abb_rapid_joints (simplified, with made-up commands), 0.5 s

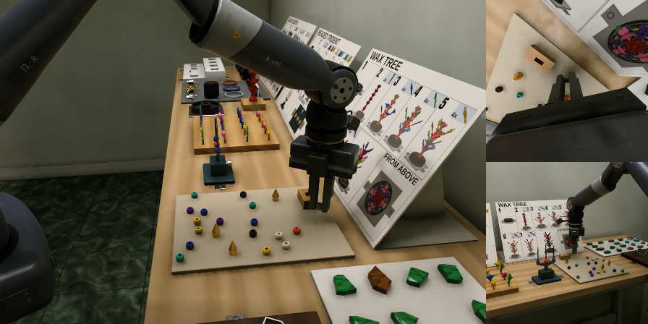R joints 22 60 58 0 62 -45, 601 -218 41, 0 0 -100, 39 -92 0, 12. Torso joints 546. Base. Camera 102 -608 420, 57 70 -43, 77 -63 -1
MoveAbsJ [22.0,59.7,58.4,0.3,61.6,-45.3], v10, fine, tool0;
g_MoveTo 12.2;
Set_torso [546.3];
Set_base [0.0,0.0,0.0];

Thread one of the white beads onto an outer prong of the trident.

MoveAbsJ [12.0,50.1,66.5,0.2,63.3,-35.3], v300, fine, tool0;
g_MoveTo 0.0;
Set_base [0.2,0.0,0.0];
